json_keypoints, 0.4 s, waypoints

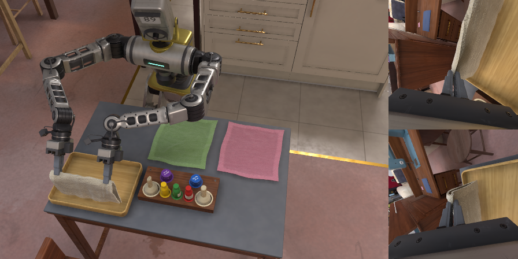R 664 -176 156, 70 8 -71, -70 -8 -70, 4. L 642 17 158, 70 8 -71, -70 -9 -71, 4. Base. Camera 1197 575 1300, -59 -23 -77, -32 95 -3
{"right": {"points": [580.5, -185.9, 240.8, 673.0, -174.7, 164.2, 655.8, -176.7, 147.0]}, "left": {"points": [557.8, 6.5, 242.8, 633.8, 15.5, 149.5, 650.8, 17.6, 166.8]}, "base": [0.0, 0.0, 0.000]}

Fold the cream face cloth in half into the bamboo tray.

{"right": {"points": [567.2, -186.7, 217.7, 659.9, -176.4, 141.2, 642.7, -178.3, 124.0]}, "left": {"points": [545.1, 3.4, 218.3, 621.3, 12.5, 125.3, 638.2, 14.5, 142.4]}, "base": [-0.1, 0.0, 0.000]}
